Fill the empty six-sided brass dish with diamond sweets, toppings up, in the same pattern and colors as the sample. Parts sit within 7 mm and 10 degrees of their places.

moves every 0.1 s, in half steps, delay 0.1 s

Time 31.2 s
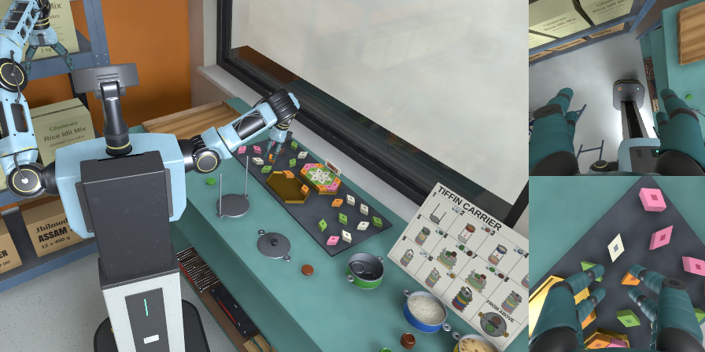C538 R522754610477597503516501599031t519476631i519524631m481524631r481476631e522663541 L333662580500600500593500536112t519566631i519434631m481434631r481566631e335640510

R424500594507520516500e441508583
R430502587505518513500e443516576
R441502573506516511500e452518561
R458502552504510509500e466518542
R478498528505506505500e481508522
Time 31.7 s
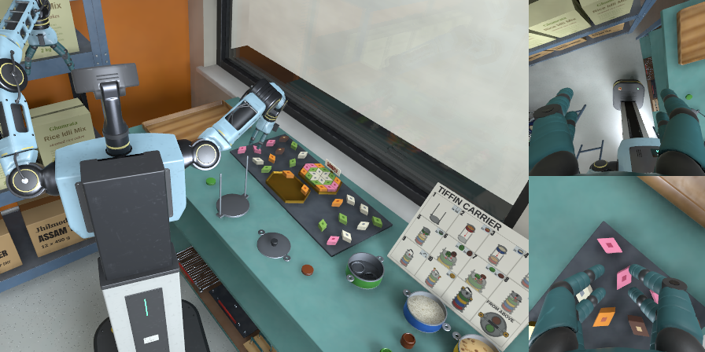C538 R508754628469595508528501596031t519476631i519524631m481524631r481476631e510664557 L333662580500600500593500536112t519566631i519434631m481434631r481566631e335640510

R492498510e492504510
Re497500503
hold
hold
R500512498
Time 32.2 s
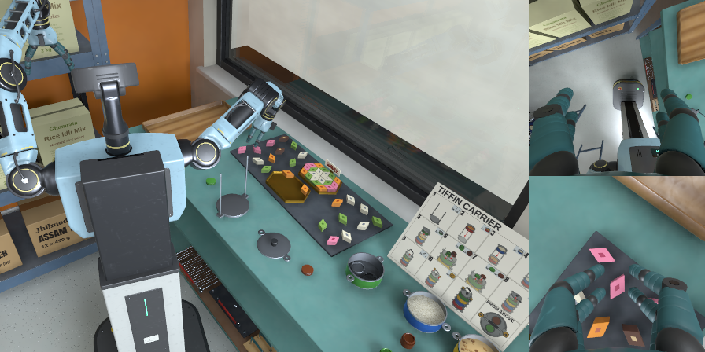C538 R506755631467594510529500596031t519476631i519524631m481524631r481476631e507665560 L333662580500600500593500536112t519566631i519434631m481434631r481566631e334639510

R500526498e488516518
R500536498500498500500
R500532498
R500522500
R500514498t500505500i500495500m500494500r500506500
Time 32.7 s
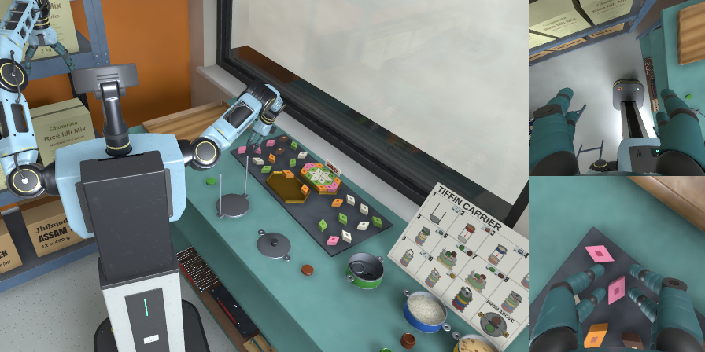C538 R506760631467594510528500596031t519476631i519524631m481524631r481476631e506668562 L333662580500600500593500536112t519566631i519434631m481434631r481566631e335640510

R498510498t500502500i500498500m500498500r500502500
R498506498t500504499i500493498m500493498r500508498
Rt500504500i500496500m500495500r500505500
hold
Rt500503500i500498501m500501500r500499500
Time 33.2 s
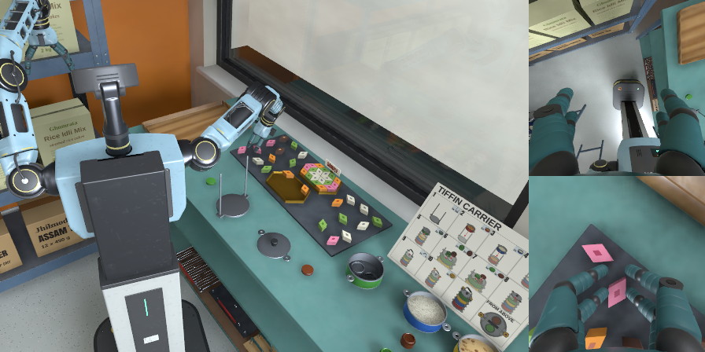C538 R506762631467594510528500596020t519482631i519518630m481520631r481480631e506670563 L333662580500600500593500536112t519566631i519434631m481434631r481566631e335640510

Rt500504501i500497501
Rt500504500i500496500
R498496498t500501500i500497499m500495499r500506499
R499488496t500503498i500494497m500489497r500511497
R499478496t500505497i500490495m500485495r500515495
R500464492500492500500i500491496
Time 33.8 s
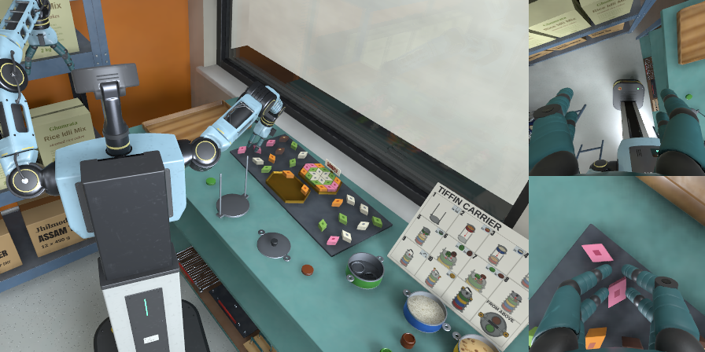C538 R506762632467594510528500596011t519486631i519513630m481519631r481481631e506669563 L333662580500600500593500536112t519566631i519434631m481434631r481566631e335640510

R503456486500482500500m500486496
R511460468500478500500i500498500
R523470450500480500500
R536480426500482500500
R546484410500482500500
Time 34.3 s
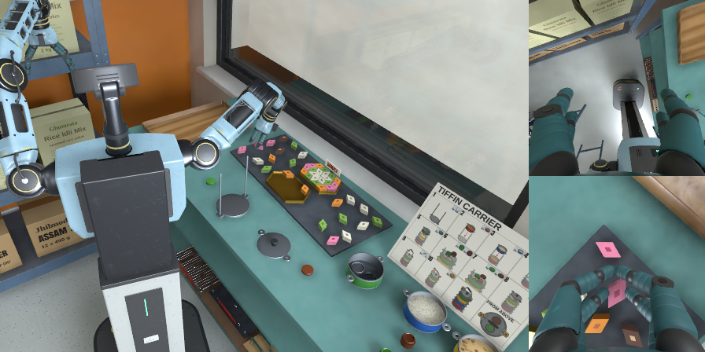C538 R508755628466594507519499598000t519491628i519506627m481519631r481481631e508665560 L333662580500600500593500536112t519566631i519434631m481434631r481566631e335640510

R550488400498482500500
R551490396498482500500
R551494396498482500500
R553496397498480500500
R553500397498480500500
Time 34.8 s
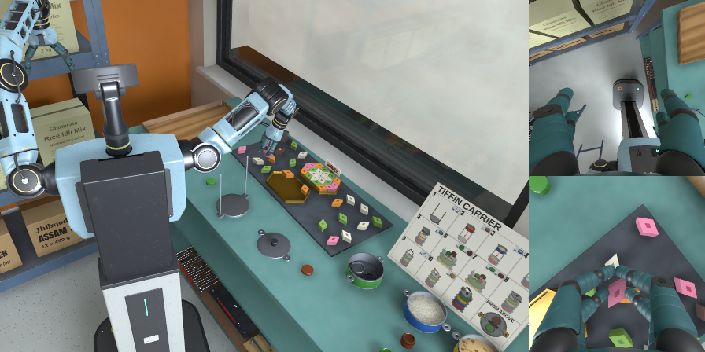C538 R518753609466594503507499600000t519491628i519506627m481519631r481481631e514658547 L333662580500600500593500536112t519566631i519434631m481434631r481566631e335640510

R553502399498480500500
R544504411498484500500
R534504430498486500500
R522502456
hold
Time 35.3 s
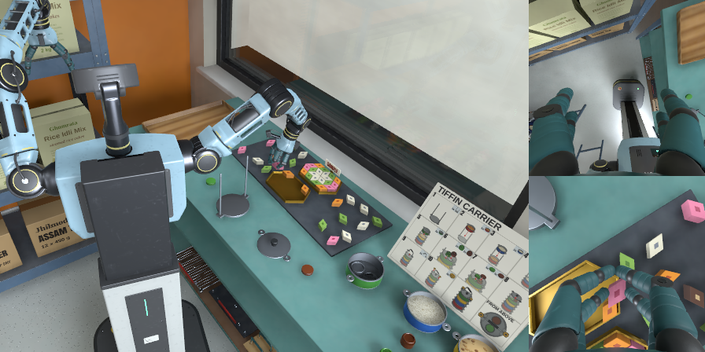C538 R528753590465594499494499600000t519491628i519506627m481519631r481481631e517654538 L333662580500600500593500536112t519566631i519434631m481434631r481566631e335640510

hold
hold
hold
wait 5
R499506496
R499516496
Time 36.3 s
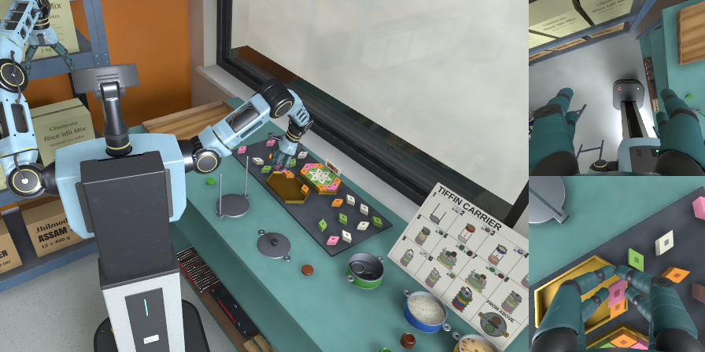C538 R529754588466594498492500600000t519491628i519506627m481519631r481481631e518654537 L333662580500600500593500536112t519566631i519434631m481434631r481566631e335640510

R499522496
R500522498
R502518498
R502512498
R502506498
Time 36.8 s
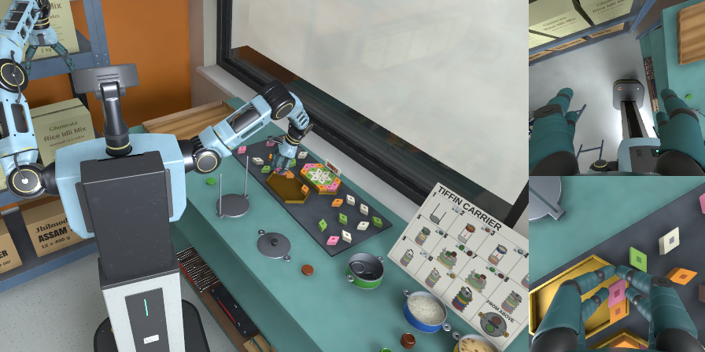C538 R529758588466594497492500600000t519491628i519506627m481519631r481481631e519656538 L333662580500600500593500536112t519566631i519434631m481434631r481566631e335640510

R502502498
R502504498
R500506498
R500510498
R498508498
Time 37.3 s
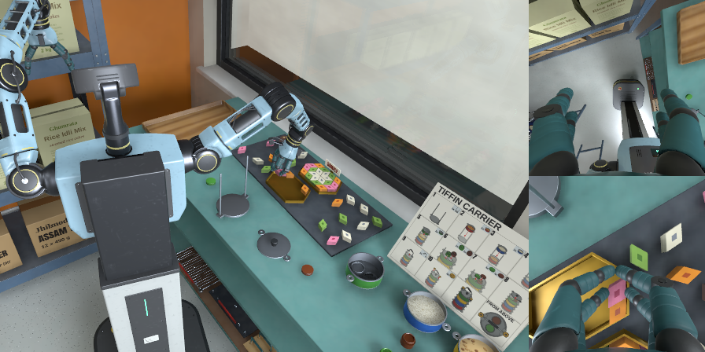C538 R530759588466594497492500600000t519491628i519506627m481519631r481481631e519658539 L333662580500600500593500536112t519566631i519434631m481434631r481566631e335640510

R498506498t500497501i500504501m500491497r500509497
Rt500490502i500512503m500499499r500501499
Rt500486503i500517504m500505500r500495500
Ri500515503m500505500r500495500
Rm500505500r500495500
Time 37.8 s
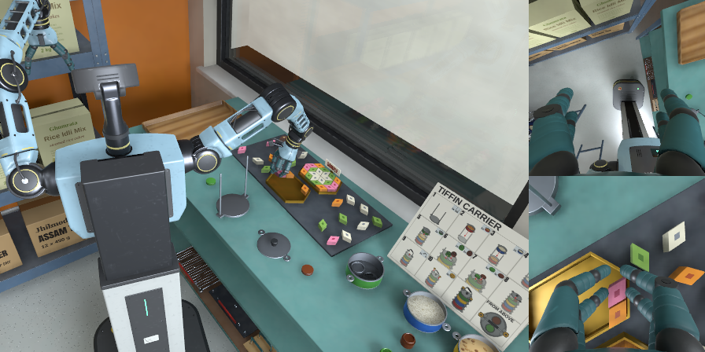C538 R530761588466594497492500600016t519482630i519515630m481520631r481480631e520658539 L333662580500600500593500536112t519566631i519434631m481434631r481566631e335640510

Rm500502500r500498500
hold
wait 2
R500492498
R498484498500498500500
R498472500500490500500
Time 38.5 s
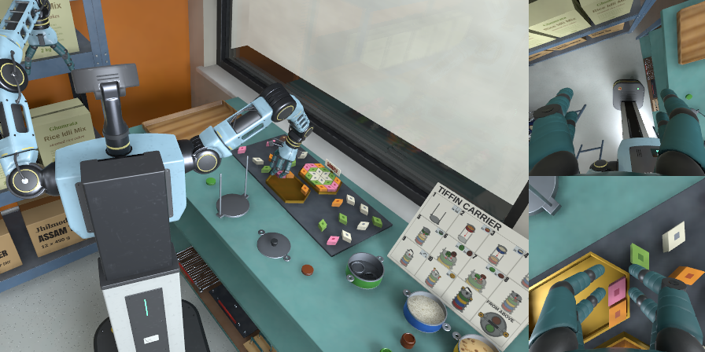C538 R530760588466594498492500600031t519476631i519524631m481524631r481476631e520658539 L333662580500600500593500536112t519566631i519434631m481434631r481566631e335640510

R491466502500482500500
R475468519500480500500
R455478539500484500500
R432484561500488500500
R418486576500492500500
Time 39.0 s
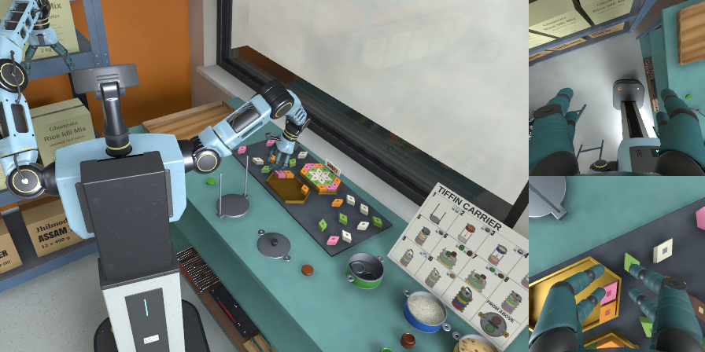C538 R526755592466594494482500598031t519476631i519524631m481524631r481476631e518656540 L333662580500600500593500536112t519566631i519434631m481434631r481566631e335640510

R408488585500492500500
R406490586502492500500
R403494588502490500500
R403496588502490500500
R405500588502492500500
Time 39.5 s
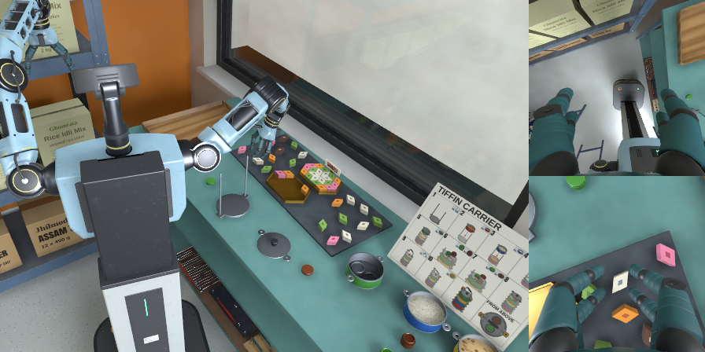C538 R508753609467594491475501597031t519476631i519524631m481524631r481476631e513659550 L333662580500600500593500536112t519566631i519434631m481434631r481566631e335640510

R408502586502492500500
R419504573502494502500
R436504558503494503500
R460502534
R480500516
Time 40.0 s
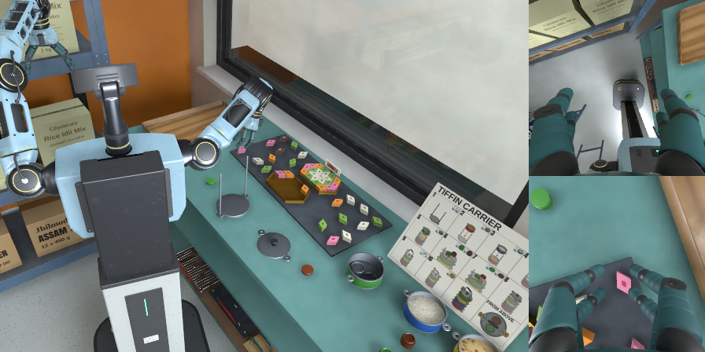C538 R491754625468594489470501595031t519476631i519524631m481524631r481476631e503665563 L333662580500600500593500536112t519566631i519434631m481434631r481566631e335640510

hold
hold
hold
hold
R500514498500498500500
R500528498
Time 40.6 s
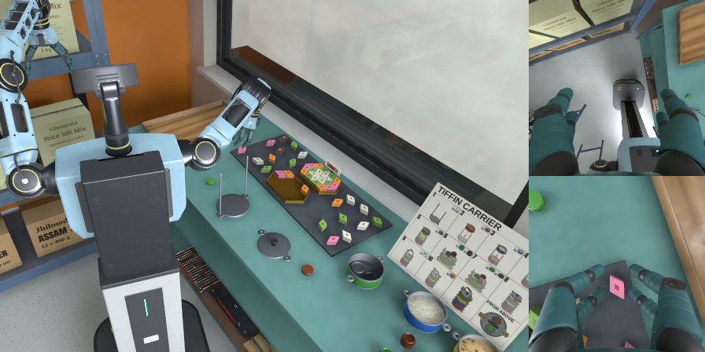C538 R490754627467594490470500595031t519476631i519524631m481524631r481476631e502666565 L333662580500600500593500536112t519566631i519434631m481434631r481566631e335640510

R500536498
R500534498
R500524498
R498516498t500507500i500494500m500494500r500505500
R499508496t500502500i500498500m500498500r500501500
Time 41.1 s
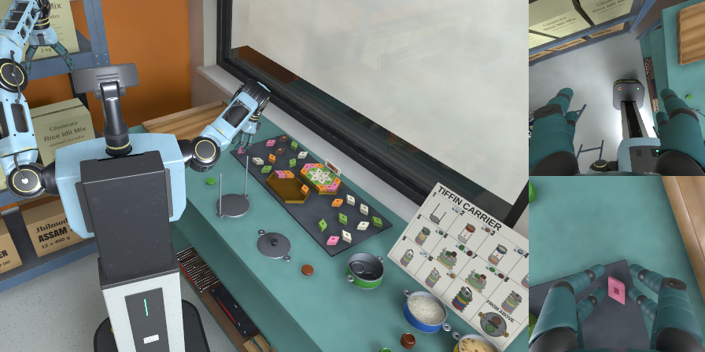C538 R490761627467594489469500595031t519476631i519524631m481524631r481476631e501669567 L333662580500600500593500536112t519566631i519434631m481434631r481566631e335640510

R499506496t500505498i500492498m500492498r500507498
Rt500506500i500495500m500495500r500504500
Rt500505500
R498498498t500503501i500497501m500502501r500498501
Ri500499500m500498500r500501500
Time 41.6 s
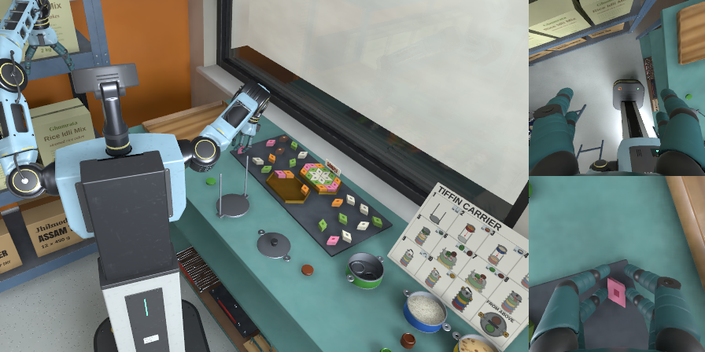C538 R490762627467594490469500595016t519485631i519517631m481519631r481480631e501670567 L333662580500600500593500536112t519566631i519434631m481434631r481566631e335640510

Rt500503498i500495498m500492497r500506498
R498496498t500506497i500490496m500487495r500512496
R498488498t500507497i500489496m500486495r500513496
R499478496500498500500r500513496
R501464494500490500500t500502499i500497498m500488496
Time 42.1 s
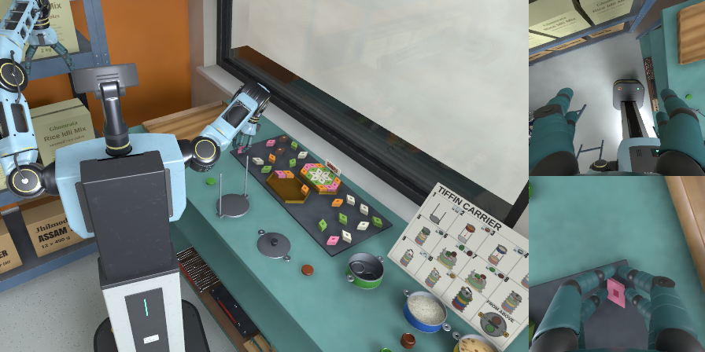C538 R490762627467594489469500595000t519491628i519507628m481517631r481480631e501670567 L333662580500600500593500536112t519566631i519434631m481434631r481566631e335640510

R507456487500480498500
R523462468500476498500i500499499
R542474446500476500500
R564484422500474500500
R578488404500472500500
